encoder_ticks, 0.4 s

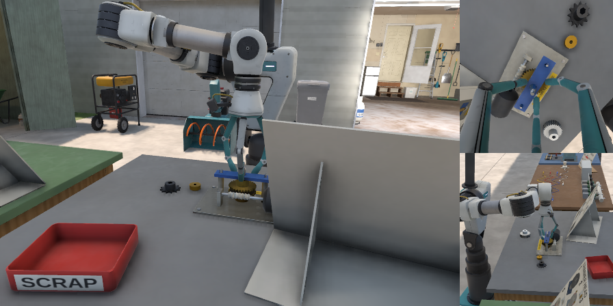R joints 112 18 -97 123 100 -81 -86, 443 71 77, 0 0 -100, -99 -16 0, 45, tips 0 -30 199, 25 14 199, -24 14 199. Torso joints 247. Base. Camera 1068 274 340, -89 -34 -31, -37 93 3
3321,2255,942,3451,3184,1130,1075,45,0,-30,199,25,14,199,-24,14,199,247,0,0,2048

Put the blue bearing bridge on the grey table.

3321,2255,942,3451,3183,1131,1075,20,0,-21,199,18,9,198,-17,9,198,247,0,0,2048
